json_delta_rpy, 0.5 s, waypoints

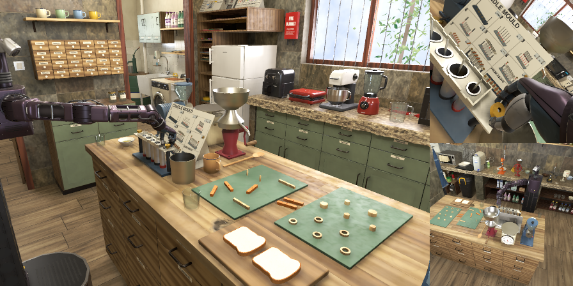R 630 -429 1050, 0 0 -100, 98 20 0, 24, tips 13 17 105, 20 54 106, 5 53 106, -8 34 55, -18 32 50. Base. Camera 3 -1658 1537, 56 76 -33, 80 -60 -1

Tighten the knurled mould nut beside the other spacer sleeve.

{"arm": {"position": {"x": -0.7, "y": -0.2, "z": -1.4}, "rotation": {"roll": 0.1, "pitch": 0.1, "yaw": -5.5}, "grip": 0.06, "thumb": {"thumb_x": 2.1, "thumb_y": 22.2, "thumb_z": -5.4}, "index": {"index_x": -1.9, "index_y": -11.7, "index_z": -3.1}, "middle": {"middle_x": 0.1, "middle_y": -9.1, "middle_z": -4.3}, "ring": {"ring_x": 0.0, "ring_y": 0.0, "ring_z": -3.3}, "little": {"little_x": 1.0, "little_y": 0.5, "little_z": -2.9}}}
